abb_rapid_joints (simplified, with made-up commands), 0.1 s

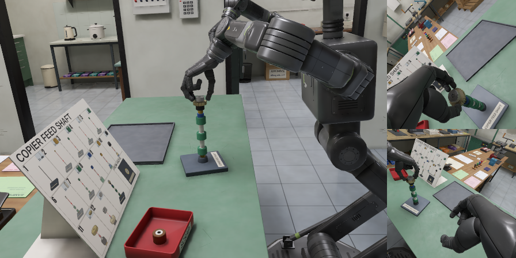R joints 138 71 -100 117 119 -67 35, 376 -194 337, -17 39 -91, 92 40 0, 26, tips 15 18 124, 15 75 125, 6 44 74, -10 40 66, -21 39 59. L joints 127 45 -102 121 81 -74 69, 450 129 243, 0 0 -100, -99 15 0, 35, tips 15 -22 124, 24 -72 125, 6 -72 125, -10 -40 66, -21 -39 59. Torso joints 251. Base. Camera 364 1199 540, 10 -93 -35, -99 -8 -6
T_ROB_R: MoveAbsJ [137.7,70.9,-99.8,117.3,119.4,-67.3,35.4], v10, fine, tool0;
T_ROB_R: g_MoveTo 25.9;
T_ROB_R: Set_thumb [15.5,18.3,124.2];
T_ROB_R: Set_index [15.2,74.9,125.2];
T_ROB_R: Set_middle [6.3,43.5,74.0];
T_ROB_R: Set_ring [-9.6,40.4,65.6];
T_ROB_R: Set_little [-21.3,39.4,59.5];
T_ROB_L: MoveAbsJ [126.6,45.5,-101.7,120.6,81.0,-73.9,69.4], v10, fine, tool0;
T_ROB_L: g_MoveTo 34.7;
T_ROB_L: Set_thumb [15.3,-22.2,124.1];
T_ROB_L: Set_index [23.8,-71.8,125.4];
T_ROB_L: Set_middle [5.9,-72.0,125.1];
T_ROB_L: Set_ring [-10.1,-40.5,65.9];
T_ROB_L: Set_little [-21.0,-39.2,59.4];
Set_torso [251.3];
Set_base [0.0,0.0,0.0];

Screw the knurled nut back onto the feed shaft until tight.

T_ROB_R: MoveAbsJ [137.7,70.9,-99.8,117.3,119.5,-67.3,35.4], v10, fine, tool0;
T_ROB_R: g_MoveTo 26.3;
T_ROB_R: Set_thumb [15.6,18.4,124.3];
T_ROB_R: Set_index [15.2,74.6,125.2];
T_ROB_R: Set_middle [6.3,43.6,74.1];
T_ROB_R: Set_ring [-9.7,40.2,65.4];
T_ROB_R: Set_little [-21.3,39.6,59.5];
T_ROB_L: MoveAbsJ [129.4,35.7,-104.3,118.1,81.5,-88.7,99.3], v400, fine, tool0;
T_ROB_L: g_MoveTo 35.0;
T_ROB_L: Set_thumb [15.4,-22.1,124.1];
T_ROB_L: Set_index [23.8,-71.4,125.3];
T_ROB_L: Set_middle [5.9,-72.1,125.0];
T_ROB_L: Set_ring [-10.2,-40.1,65.6];
T_ROB_L: Set_little [-21.4,-39.2,58.8];
Set_base [0.0,0.1,0.0];
